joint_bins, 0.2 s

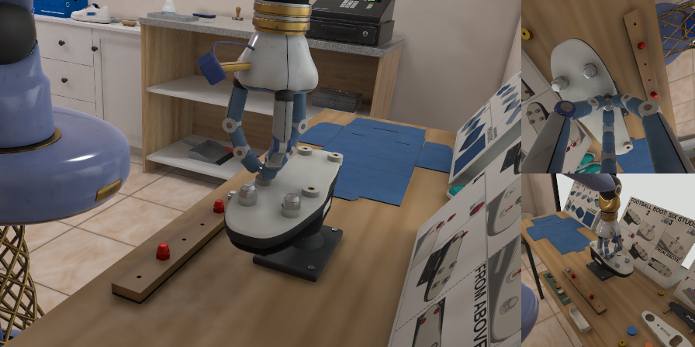R joints 28 27 32 99 -16 60 -118, 517 -31 155, -1 0 -100, -60 80 0, 12, tips 0 -13 146, 13 7 146, -12 8 145. Torso joints 494. Base. Camera 703 -518 356, -34 86 -38, 91 40 8

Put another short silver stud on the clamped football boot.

116 125 110 128 139 126 204 0 128 128 128 128 128 128 128 128 128 128 128 128 128
